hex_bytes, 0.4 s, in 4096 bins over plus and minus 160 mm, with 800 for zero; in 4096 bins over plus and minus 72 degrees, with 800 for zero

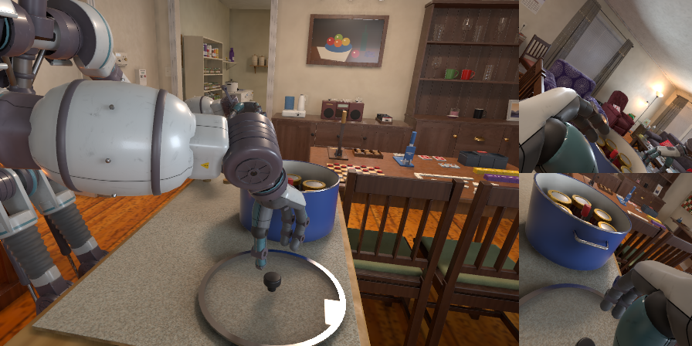R 47 329 523, -1 100 1, 64 0 77, 71, tips 21 12 153, 33 104 155, 9 103 154. L -54 178 1201, -16 25 -95, -96 16 21, 84, tips 22 -6 153, 34 -110 155, 9 -110 154. Base. Camera 442, 1 32 95, 100 -4 0

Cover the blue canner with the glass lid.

7F47E28F38057F78006A48008178008007E88008007E68008008008008008008004B6800800800800800800800800800800800800
